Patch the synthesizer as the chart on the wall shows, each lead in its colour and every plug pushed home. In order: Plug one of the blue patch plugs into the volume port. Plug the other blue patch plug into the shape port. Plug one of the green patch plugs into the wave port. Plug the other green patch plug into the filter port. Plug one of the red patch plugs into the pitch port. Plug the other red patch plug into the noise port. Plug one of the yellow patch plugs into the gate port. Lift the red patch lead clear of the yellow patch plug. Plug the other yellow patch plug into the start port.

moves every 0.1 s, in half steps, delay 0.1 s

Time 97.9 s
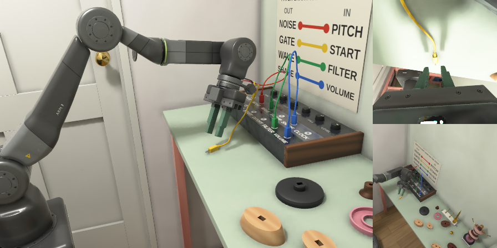C522 R511590441463587468564499423028e446513443

hold
hold
hold
hold
hold
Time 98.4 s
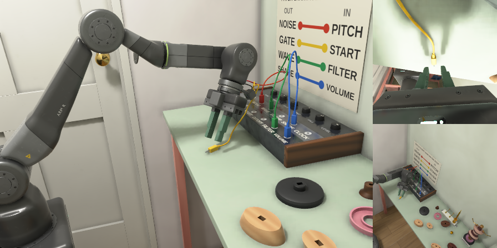C522 R511591440462587468564500424028e446513443

R498500502
hold
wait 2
R498504500
R498512500500502500500
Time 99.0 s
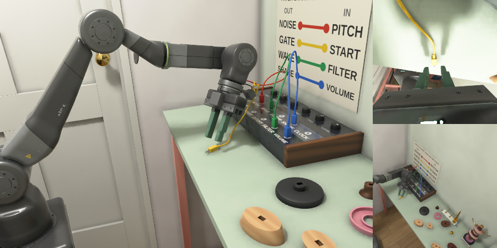C522 R511591441462587468564500424028e446513443

R498524500500506500500
R498530498500506500500
R498526498500506500500
R498518500
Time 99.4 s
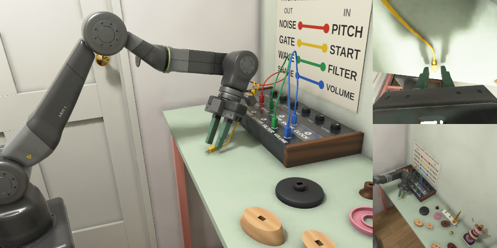C522 R511596440461586469562500421028e448515443

hold
R498502500
R498498500500500500472
hold
hold
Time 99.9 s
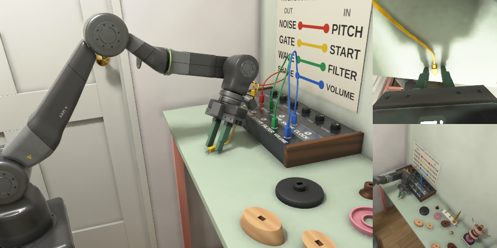C522 R511598441460586469561500421028e449516443

hold
hold
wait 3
R496492499502500498500
R492484499503500495500
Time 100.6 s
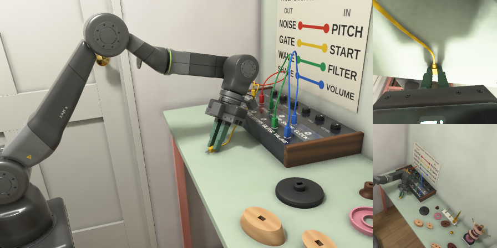C522 R511598441460586469561500421012e448515443

R486468500509500491500
R482454500514500484500
R480442501521498475500
R482436502524498470500
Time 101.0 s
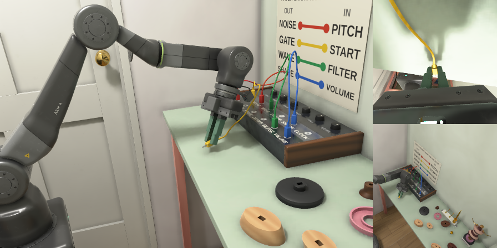C522 R508591441468592476561500421012e438505439

R489434506526498470500
R498436512526498470500
R509440519526498470500
R522444525526498470500
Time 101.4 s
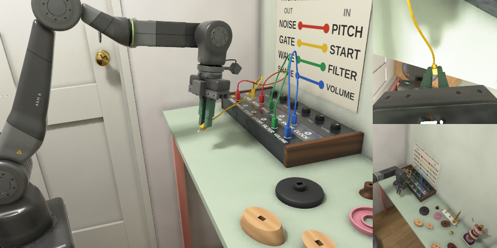C522 R507577443490599494563502422012e422495432

R532452530526498470500
R541462531526498468500
R547472534526498468500
R552482537526500468500
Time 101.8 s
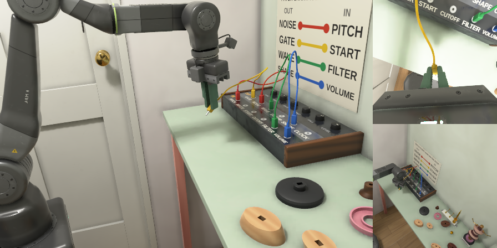C522 R514568449512598513564502423012e417492429

R552490539526498468500
R552494539526498468500
R552500541526498468500
R550508542526498468500
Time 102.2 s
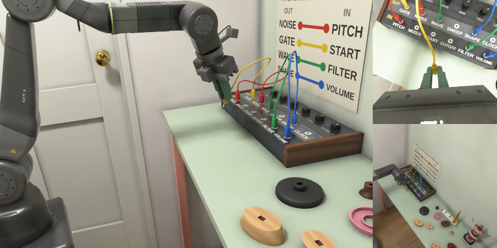C522 R526567457534589531566502425012e417492428

R548516542526498468500
R546520542526498470500
R544526542526498470500
R544526540526498468500
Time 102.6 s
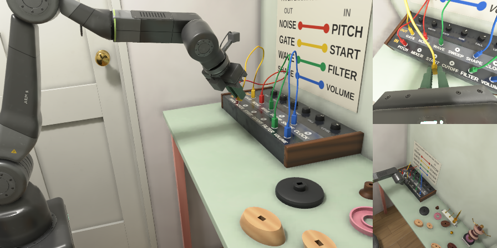C522 R535570465549574546567501426012e419493428

R539528537524498470500
R533526534521498477500
R523518523514498484500
R514508514507500491500
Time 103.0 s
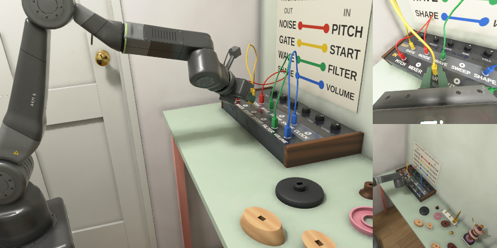C522 R545576474562552558568501427012e428498429

R505504505503500495500
R501500504
hold
hold
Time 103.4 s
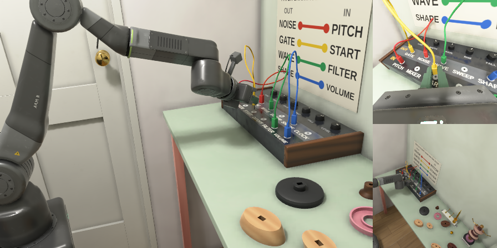C522 R546577475564549559568500427012e429498429

hold
hold
R496502499
R496508499
R498512500
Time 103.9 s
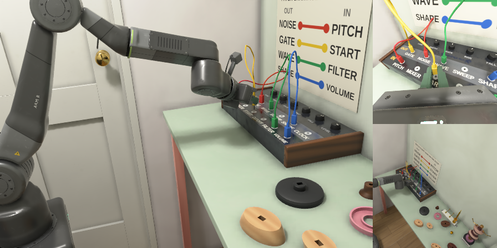C522 R546578475564549559568500427012e429498429

R498514500
R498516500
R498516500
R498520500
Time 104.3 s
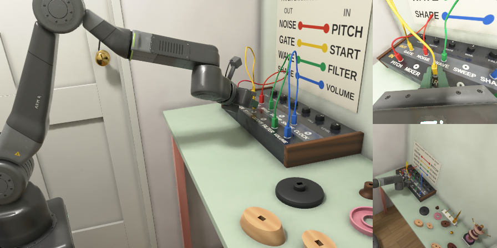C522 R546580475564549559568500427012e431499429

R498526500496500503500
R498528500497500505500
R498530500
hold
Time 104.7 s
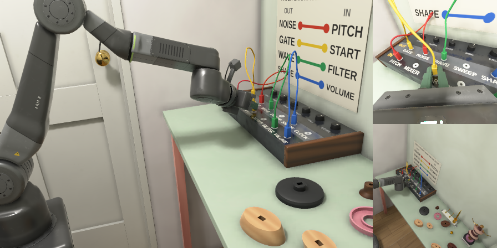C522 R546581475565548559568500427012e432500429

R498528502495498507500
hold
R498528502495500507500
hold
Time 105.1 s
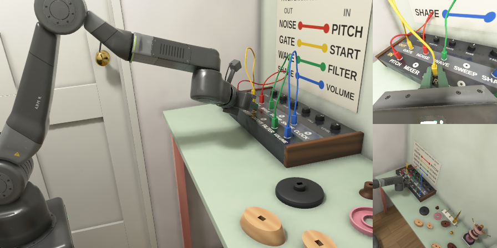C522 R546582475564548560568500427012e432500429

hold
R500530500
R500532502495500507500
R500534502
R498536502
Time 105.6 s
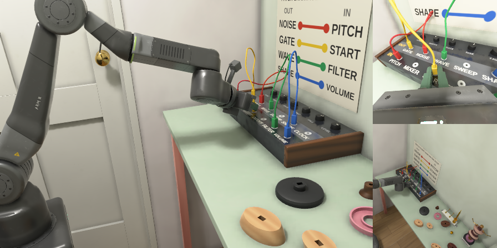C522 R546582475564548559568500427012e432500430

hold
hold
R500534502493498509500
hold
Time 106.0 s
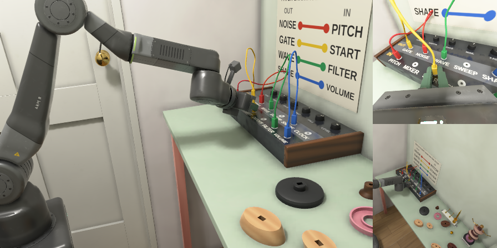C522 R546583475565548559568500426012e432500430

hold
hold
R498514500499500504500
R498498500500500502500
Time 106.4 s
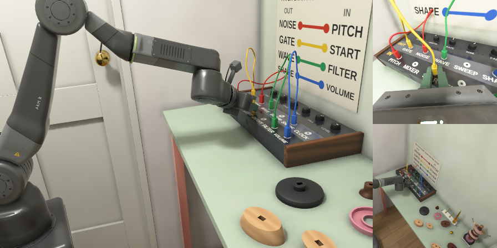C522 R546583475564549559568500427012e432500429

R498496500
R498494500
hold
hold
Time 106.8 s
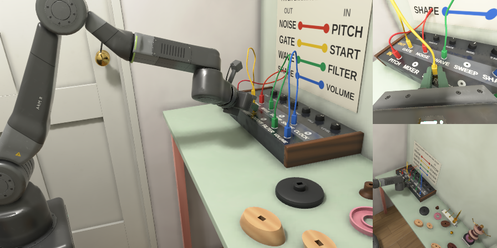C522 R546583475563550559568500427012e432500430

R498498500500500498510
R498500500
hold
hold
hold
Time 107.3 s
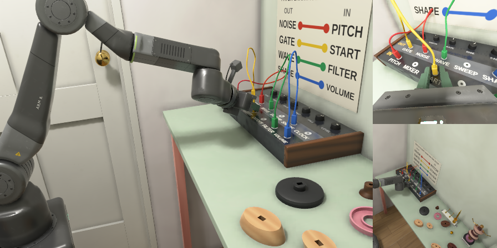C522 R546583475564550559568500427022e432500430

hold
R496498499
R496496499
R493494495
R489490491
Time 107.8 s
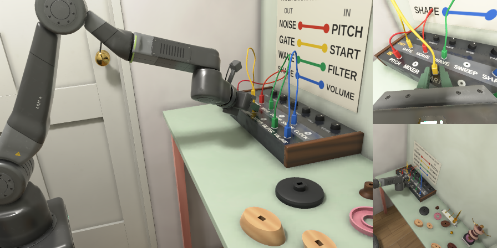C522 R546582475564550559568500427022e432500429

R477480481
R466468470
R454450456
R444438449
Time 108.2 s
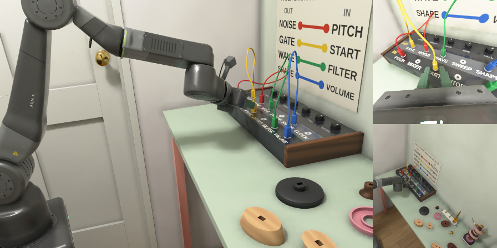C522 R539576469564549559568500427022e423495426

R443432449
R447436453
R461452465500500500500
R475468477
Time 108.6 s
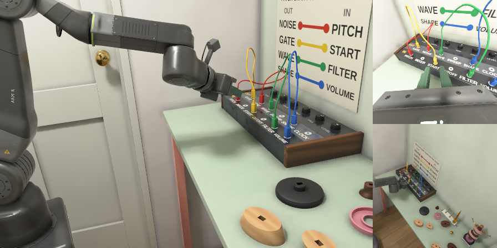C522 R529563459564549559568500427022e409489421

R486486490
hold
hold
hold
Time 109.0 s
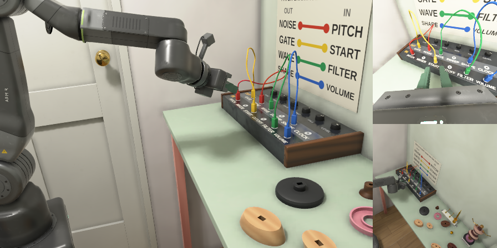C522 R527561458564549559568500427022e406488420

hold
R498498500
hold
hold
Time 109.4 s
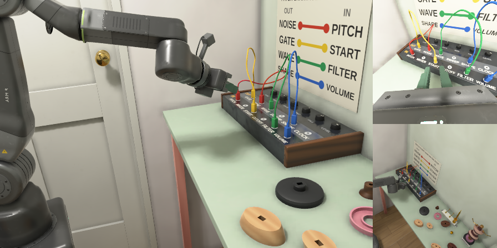C522 R527561458564549559568500427022e406488420

hold
hold
hold
hold
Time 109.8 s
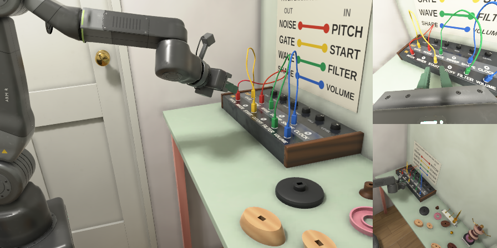C522 R527561458564549559568500427022e406488420

done
